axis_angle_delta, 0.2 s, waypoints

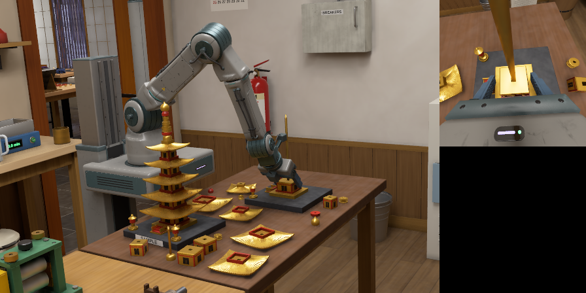R 447 241 60, 1 70 -72, 100 -2 0, 76. Base. Camera 1372 -1443 631, -56 80 -22, 82 57 -6

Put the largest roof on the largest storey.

position: 0.1 0.0 0.1
base: 0.0 0.0 0.0
